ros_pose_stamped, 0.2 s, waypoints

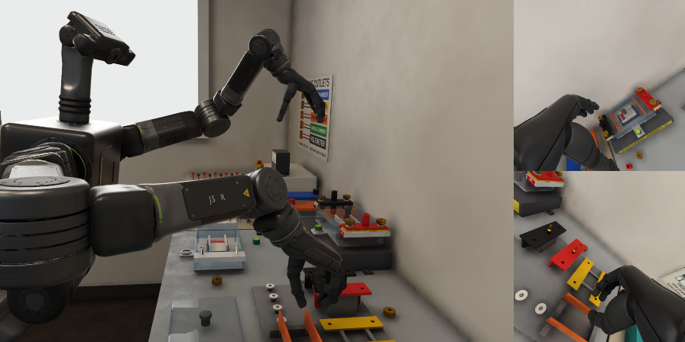R 508 -321 102, 0 1 -100, 100 7 0, 22, tips 15 28 125, 24 65 126, 6 65 125, -10 40 66, -21 39 60. L 587 144 386, 0 0 -100, -100 0 0, 96, tips 15 12 123, 21 -106 124, 4 -106 125, -13 -107 122, -28 -104 102. Base. Camera 326 -903 442, 13 97 -19, 99 -13 3
right_pose: {position: {x: 0.5081, y: -0.3208, z: 0.1017}, orientation: {x: -0.682, y: -0.731, z: -0.003, w: 0.001}}
right_gripper: {position: 0.0218}
right_thumb: {thumb_x: 0.0153, thumb_y: 0.0285, thumb_z: 0.1245}
right_index: {index_x: 0.0236, index_y: 0.0652, index_z: 0.1256}
right_middle: {middle_x: 0.0063, middle_y: 0.0654, middle_z: 0.1252}
right_ring: {ring_x: -0.0100, ring_y: 0.0402, ring_z: 0.0663}
right_little: {little_x: -0.0213, little_y: 0.0392, little_z: 0.0596}
left_pose: {position: {x: 0.5873, y: 0.1438, z: 0.3859}, orientation: {x: -0.707, y: 0.707, z: 0.000, w: 0.001}}
left_gripper: {position: 0.0960}
left_thumb: {thumb_x: 0.0151, thumb_y: 0.0120, thumb_z: 0.1231}
left_index: {index_x: 0.0211, index_y: -0.1056, index_z: 0.1242}
left_middle: {middle_x: 0.0040, middle_y: -0.1062, middle_z: 0.1253}
left_ring: {ring_x: -0.0125, ring_y: -0.1069, ring_z: 0.1215}
left_little: {little_x: -0.0281, little_y: -0.1044, little_z: 0.1022}
base: {forward: 0.0000, left: 0.0000, turn_left: 0.000}

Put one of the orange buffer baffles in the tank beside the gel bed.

right_pose: {position: {x: 0.5114, y: -0.3293, z: 0.0762}, orientation: {x: -0.703, y: -0.711, z: -0.002, w: 0.002}}
right_thumb: {thumb_x: 0.0154, thumb_y: 0.0283, thumb_z: 0.1245}
right_index: {index_x: 0.0238, index_y: 0.0645, index_z: 0.1253}
right_middle: {middle_x: 0.0063, middle_y: 0.0649, middle_z: 0.1253}
right_ring: {ring_x: -0.0100, ring_y: 0.0402, ring_z: 0.0667}
right_little: {little_x: -0.0207, little_y: 0.0392, little_z: 0.0596}
left_pose: {position: {x: 0.5869, y: 0.1437, z: 0.3862}, orientation: {x: -0.707, y: 0.707, z: 0.000, w: 0.001}}
base: {forward: -0.0001, left: 0.0002, turn_left: 0.000}
